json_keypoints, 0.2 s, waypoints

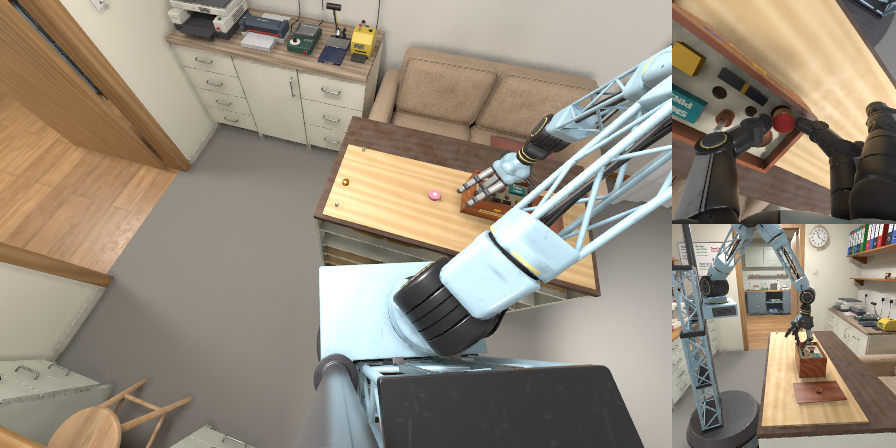R 494 -397 147, -4 12 -99, -27 95 13, 29, tips 0 -28 176, 30 111 168, 0 25 178, -30 111 168. Camera 1 200 952, 43 -2 -90, -5 -100 0
{"arm": {"points": [498.9, -412.0, 265.5, 500.9, -420.5, 143.3, 487.4, -373.7, 149.7], "thumb": [0.0, -27.5, 175.8], "index": [30.3, 110.9, 167.7], "middle": [0.0, 24.9, 178.4], "ring": [-30.3, 110.9, 167.7]}}

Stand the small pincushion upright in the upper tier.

{"arm": {"points": [502.0, -412.3, 258.4, 502.0, -413.9, 137.1, 492.5, -380.8, 141.6], "thumb": [0.0, -24.6, 175.0], "index": [30.3, 110.8, 167.8], "middle": [0.0, 19.5, 177.1], "ring": [-30.3, 110.8, 167.7]}}
